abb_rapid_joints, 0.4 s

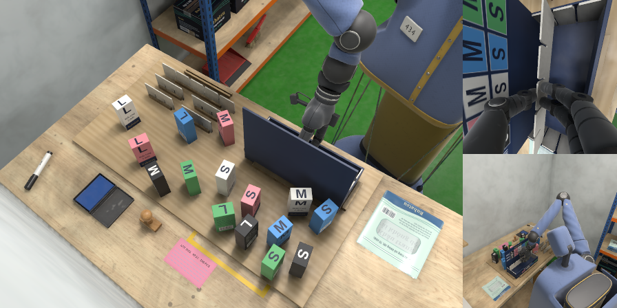R joints 128 19 -118 140 -59 -13 11, 577 -5 1011, 43 12 -89, -86 -24 -45, 0, tips 0 -12 177, 15 9 178, -15 9 177. Torso joints 649. Base. Camera 1016 328 1916, -28 -43 -86, -80 60 -5
MoveAbsJ [128.1,19.0,-118.0,140.5,-59.2,-13.4,10.7], vmax, fine, tool0;
g_MoveTo 0.0;
Set_thumb [0.0,-12.4,177.0];
Set_index [15.2,9.3,177.5];
Set_middle [-15.2,9.3,177.5];
Set_torso [648.6];
Set_base [0.0,0.0,0.0];

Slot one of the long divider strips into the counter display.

MoveAbsJ [127.4,17.6,-118.6,139.9,-60.0,-14.2,10.9], vmax, fine, tool0;
Set_thumb [0.0,1.9,170.2];
Set_index [15.2,0.3,173.8];
Set_middle [-15.2,0.4,173.8];
